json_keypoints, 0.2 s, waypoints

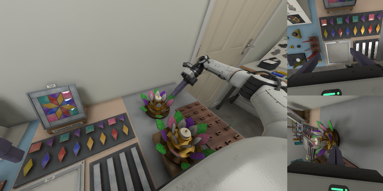R 483 -423 70, -1 70 -71, 2 -71 -70, 2. L 350 270 219, 0 0 -100, 0 -100 0, 128. Base. Camera 145 -38 478, 67 -33 -66, -44 -90 0
{"right": {"points": [484.1, -507.7, 155.5, 482.6, -415.4, 78.2, 483.0, -431.1, 62.5]}, "left": {"points": [349.9, 269.6, 339.0, 350.0, 195.5, 219.0, 349.8, 343.5, 219.0]}, "base": [0.0, 0.0, 0.000]}

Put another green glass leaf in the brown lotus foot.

{"right": {"points": [485.1, -503.8, 152.4, 483.5, -412.1, 74.4, 483.9, -426.3, 60.3]}, "left": {"points": [350.2, 269.6, 338.9, 350.3, 195.5, 218.9, 350.1, 343.5, 218.8]}, "base": [-0.1, 0.1, 0.000]}
